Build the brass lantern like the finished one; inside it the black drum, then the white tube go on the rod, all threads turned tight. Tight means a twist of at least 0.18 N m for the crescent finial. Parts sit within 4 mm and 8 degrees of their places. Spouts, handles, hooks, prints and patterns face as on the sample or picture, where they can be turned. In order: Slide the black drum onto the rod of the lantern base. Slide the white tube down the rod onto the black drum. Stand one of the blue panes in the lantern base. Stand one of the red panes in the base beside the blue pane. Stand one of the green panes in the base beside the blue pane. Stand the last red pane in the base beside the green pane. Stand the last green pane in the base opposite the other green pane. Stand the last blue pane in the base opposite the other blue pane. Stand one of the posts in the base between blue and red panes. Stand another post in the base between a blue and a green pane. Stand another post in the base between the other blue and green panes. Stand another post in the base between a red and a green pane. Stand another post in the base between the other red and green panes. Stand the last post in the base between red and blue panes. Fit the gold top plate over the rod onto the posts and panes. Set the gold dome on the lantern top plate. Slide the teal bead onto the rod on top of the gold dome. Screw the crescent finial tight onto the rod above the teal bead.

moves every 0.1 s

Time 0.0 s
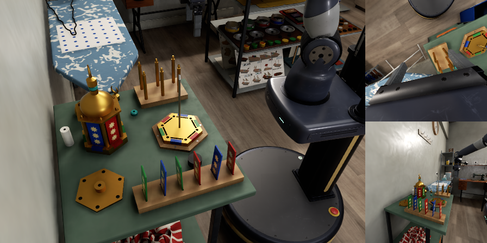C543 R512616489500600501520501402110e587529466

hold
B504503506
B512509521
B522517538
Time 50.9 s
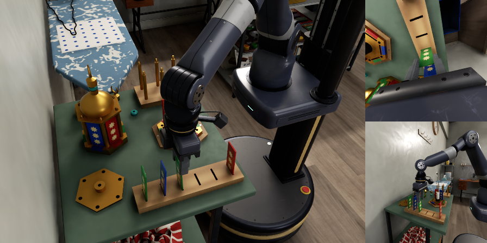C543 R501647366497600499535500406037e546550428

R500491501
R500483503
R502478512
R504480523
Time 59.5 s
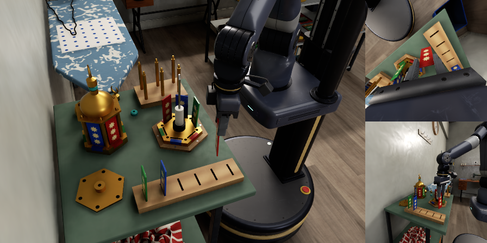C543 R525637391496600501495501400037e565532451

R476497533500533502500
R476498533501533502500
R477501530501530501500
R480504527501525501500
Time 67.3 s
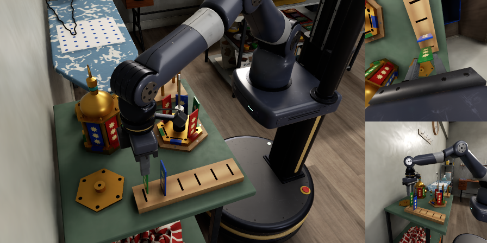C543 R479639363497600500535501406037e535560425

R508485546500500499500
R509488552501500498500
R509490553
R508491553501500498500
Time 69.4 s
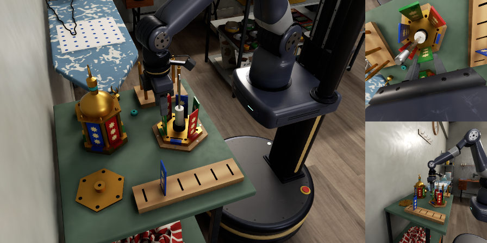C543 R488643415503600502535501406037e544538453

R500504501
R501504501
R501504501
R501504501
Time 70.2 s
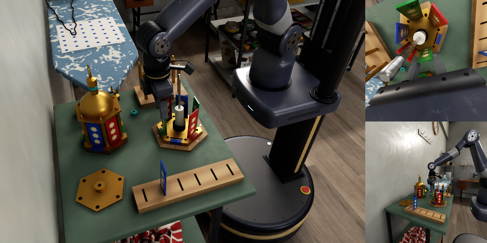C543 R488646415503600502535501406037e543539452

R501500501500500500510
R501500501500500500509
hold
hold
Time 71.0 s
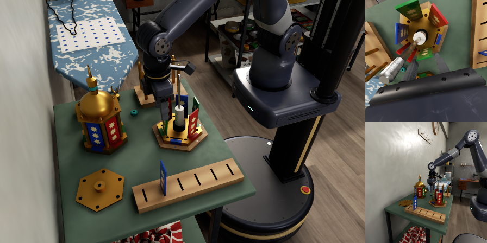C543 R488646415503600502535501406046e543539452

R500489500
R500479499
R501477491
R502481480499500500506
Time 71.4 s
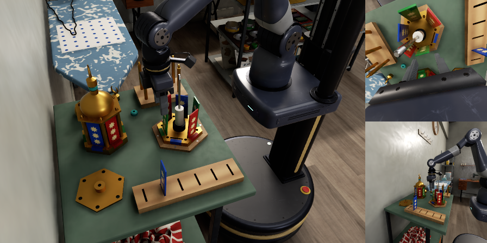C543 R488639412503600502535501406046e545537453

R502485466499500501500
R502489455
R503492449499500502500
R503495448499500502500
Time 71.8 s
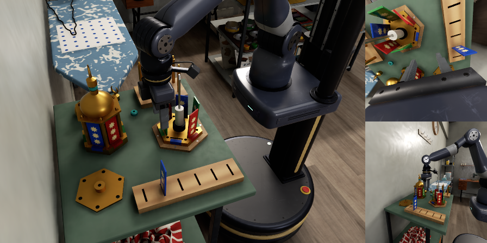C543 R489635392501600501535501406052e545540445

R503496447499500502500
R502498448499500502500
R502501450
R502505455498500501500
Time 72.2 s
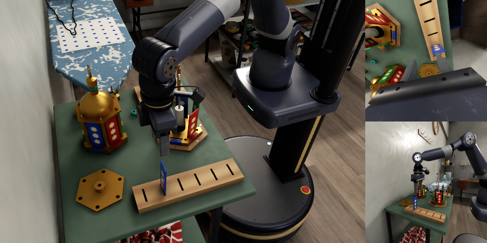C543 R489635369499600501535501406052e542549432

R502510468
R502513482
R501510494
R500504499
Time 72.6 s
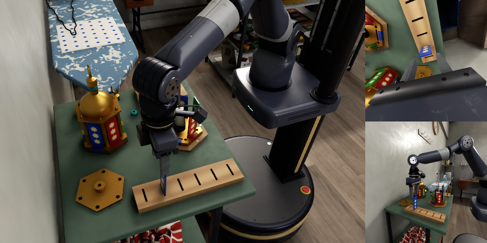C543 R490639362498600500535500406052e540555426

hold
R500500501
hold
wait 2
R501507501
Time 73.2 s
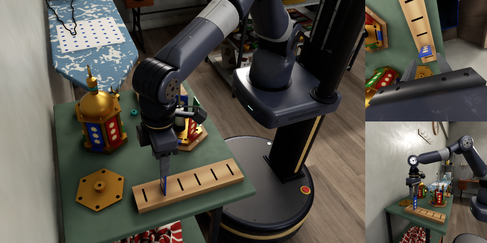C543 R490640362498600499535500406052e540555426

R501515501
R501516502
R501512502500500501500
R501507502
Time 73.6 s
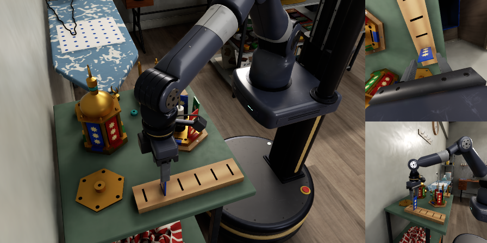C543 R490646362498600500535500406052e540556424

hold
R500499501
R500499501500500500460
R500499501500500500460
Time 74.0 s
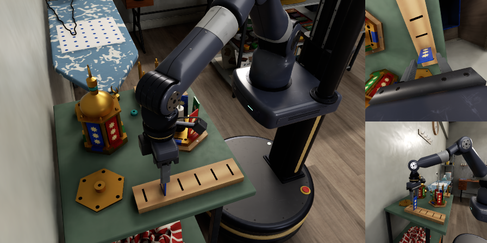C543 R490647362497600500535501406050e539557424

R500499501500500500460
R501499501500500500460
hold
hold
hold
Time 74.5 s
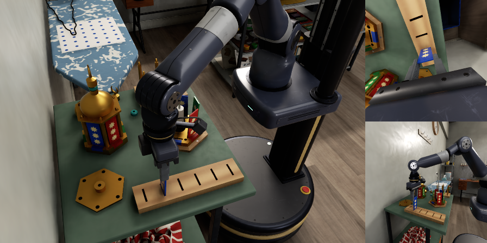C543 R490647362497600500535501406037e540557424

hold
R501490502
R501481504500499500500
R503478513500495500500
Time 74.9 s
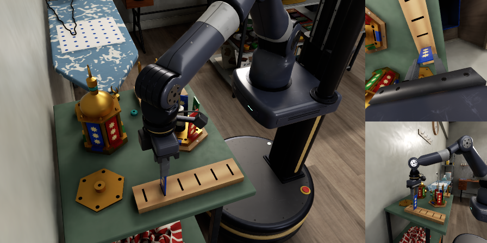C543 R490642363497600500536501407037e540555425

R505481523500490499500
R506486532500481499500
R506490539501473499500
R507493543501468498500
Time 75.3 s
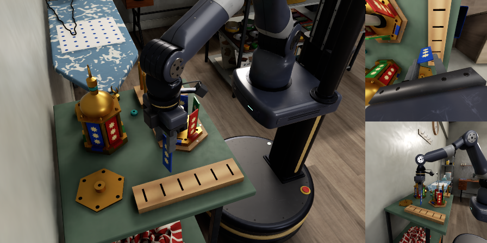C543 R492637377499600500564501423037e544546434

R507495544502466498500
R508496545502465499500
R508498544502466499500
R508501542502469499500
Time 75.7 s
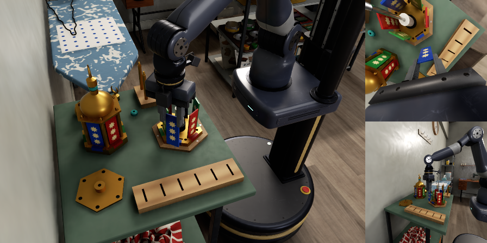C543 R496636396501600502593500464037e548539445

R507504536501475500500
R506509528501484500500
R504513519501493500500
R501511510
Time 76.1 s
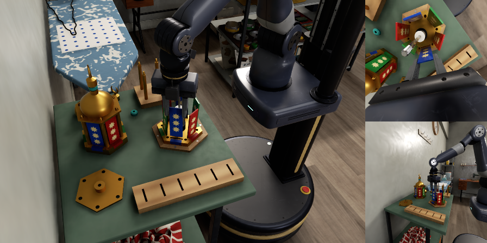C543 R498640406500600504599500483037e551536451

R500505504
hold
R501500500
hold
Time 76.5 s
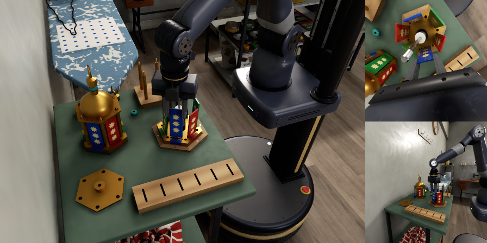C543 R498641406500600504599501483037e550536451

hold
hold
R500501501
R500502501
R501503501
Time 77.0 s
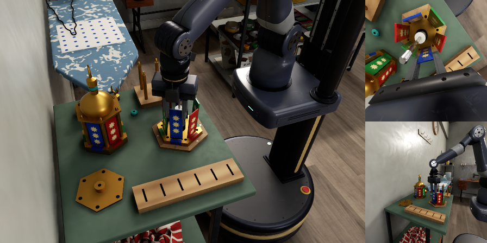C543 R498642406500600504599500483037e550536450

R501504501
R500504501
R500504500
R500504501
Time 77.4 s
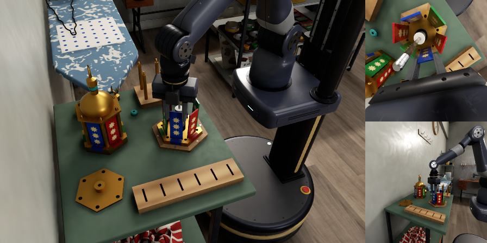C543 R498644406500600504599500483037e549537450

R500504501500499500500
R500504501
R501504501
R501503501
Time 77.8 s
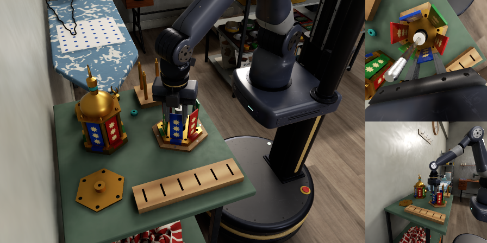C543 R498646406500600504599500484037e549537449

hold
R500500501
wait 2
R500500501500500500510
R500500501500500500509
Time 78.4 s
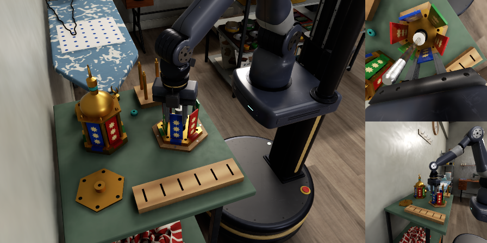C543 R498646406501600504599500484040e548537449

hold
hold
hold
hold
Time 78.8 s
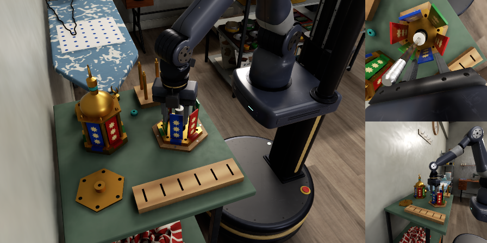C543 R498646406500600504599500484046e548537449

hold
R501488501
R500477502
R496471506499501500500
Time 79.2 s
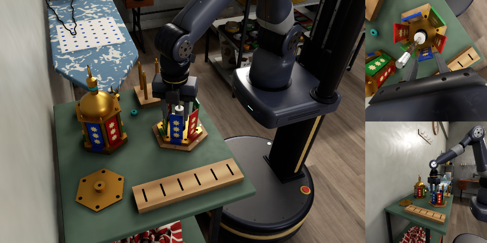C543 R498642406500600504599500484046e550536450

R490473511499502500478
R482477519500502500500
R474482527500503501500
R467488534499505501500
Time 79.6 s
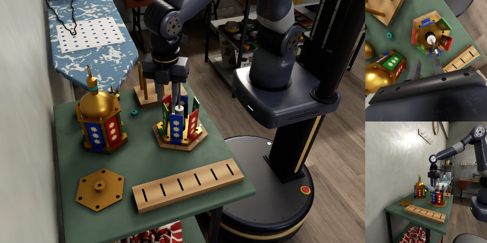C543 R491632414500600503598501480025e551534456

R464492539499505500500
R464496543499505500500
R467497545499505501500
R474497546500505501500
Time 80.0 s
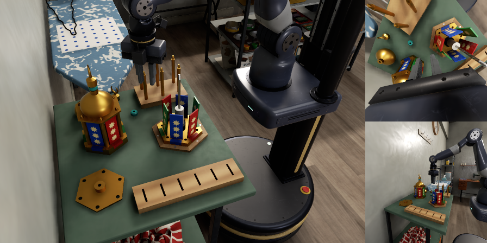C543 R475630431500600501596500473024e545535462

R482497546500505501500
R492500545499504500500
R500503542499503500500
R503511531500502501500
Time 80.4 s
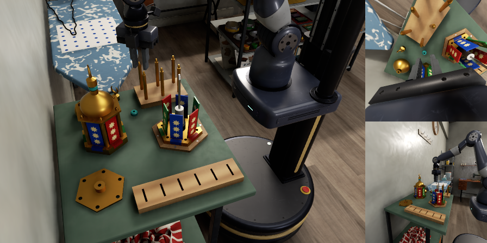C543 R471630450500600500594500467024e544534469

R503516519
R501513509
R500506503
R501502500
